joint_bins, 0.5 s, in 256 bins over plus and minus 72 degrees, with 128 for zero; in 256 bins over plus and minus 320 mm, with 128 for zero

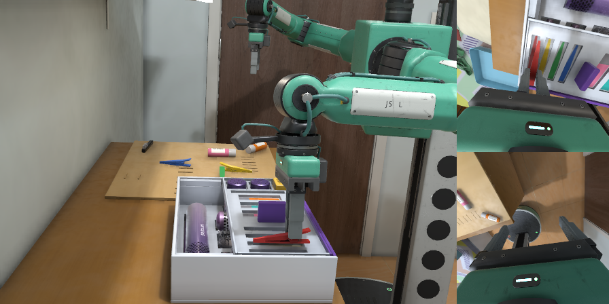R joints 98 57 -77 123 -76 104 -113, 458 -251 242, 0 0 -100, 0 -100 0, 110. L joints 98 109 -95 97 80 -93 -1, 313 758 112, -4 14 -99, 19 -97 -14, 13. Torso joints 562. Base. Camera 338 1508 448, 11 -95 -28, -99 -12 5

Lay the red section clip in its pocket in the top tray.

128 128 128 128 128 128 128 255 128 128 128 128 128 129 128 22 128 128 128 128
